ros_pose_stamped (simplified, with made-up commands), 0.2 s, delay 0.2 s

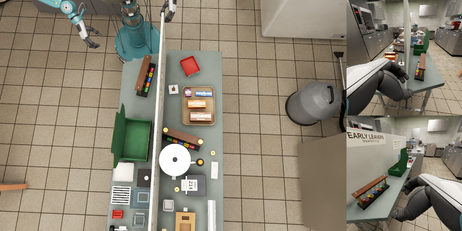R 401 -271 238, 27 58 -77, 91 -43 0, 57, tips 15 11 125, 24 82 125, 7 82 125. L 383 143 229, 3 -64 -77, -100 -5 0, 26, tips 15 -26 124, 23 -68 125, 6 -68 125. Base. Camera 1287 -132 1504, -23 9 -97, 35 94 0
right_pose: {position: {x: 0.4007, y: -0.2713, z: 0.2378}, orientation: {x: -0.793, y: -0.504, z: -0.290, w: 0.183}}
right_gripper: {position: 0.0566}
right_thumb: {thumb_x: 0.0151, thumb_y: 0.0108, thumb_z: 0.1247}
right_index: {index_x: 0.0241, index_y: 0.0824, index_z: 0.1250}
right_middle: {middle_x: 0.0066, middle_y: 0.0823, middle_z: 0.1250}
left_pose: {position: {x: 0.3826, y: 0.1425, z: 0.2290}, orientation: {x: 0.680, y: -0.649, z: 0.247, w: 0.235}}
left_gripper: {position: 0.0265}
left_thumb: {thumb_x: 0.0148, thumb_y: -0.0262, thumb_z: 0.1243}
left_index: {index_x: 0.0235, index_y: -0.0678, index_z: 0.1253}
left_middle: {middle_x: 0.0065, middle_y: -0.0676, middle_z: 0.1251}
base: {forward: 0.0000, left: 0.0000, turn_left: 0.000}

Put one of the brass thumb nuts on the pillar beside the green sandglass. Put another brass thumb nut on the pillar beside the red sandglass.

right_pose: {position: {x: 0.4003, y: -0.2703, z: 0.2383}, orientation: {x: -0.793, y: -0.504, z: -0.289, w: 0.183}}
right_gripper: {position: 0.0569}
right_thumb: {thumb_x: 0.0152, thumb_y: 0.0107, thumb_z: 0.1247}
right_index: {index_x: 0.0241, index_y: 0.0830, index_z: 0.1250}
right_middle: {middle_x: 0.0066, middle_y: 0.0824, middle_z: 0.1249}
left_pose: {position: {x: 0.3826, y: 0.1434, z: 0.2287}, orientation: {x: 0.679, y: -0.649, z: 0.248, w: 0.236}}
left_gripper: {position: 0.0268}
left_thumb: {thumb_x: 0.0150, thumb_y: -0.0256, thumb_z: 0.1240}
left_index: {index_x: 0.0234, index_y: -0.0677, index_z: 0.1253}
base: {forward: 0.0088, left: 0.0965, turn_left: -0.116}
